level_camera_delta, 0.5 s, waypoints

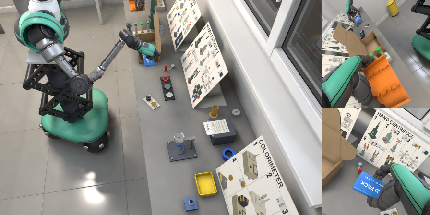R -81 992 1135, -3 99 16, 99 0 16, 51, tips 15 14 124, 23 80 125, 6 80 125, -10 43 56, -22 41 51. L -179 1008 1709, 1 100 0, -18 0 98, 96, tips 16 28 114, 21 -113 120, 4 -112 123, -12 -112 119, -28 -104 103. Base. Camera 1933, -1 78 62, 100 1 0

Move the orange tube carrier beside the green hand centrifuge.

R500500498500500500485t501517497i500491499m500489498r500500500l501499501 L500499498500500500500t496497501i500512504m499507501r500507502l500500499 B498550500
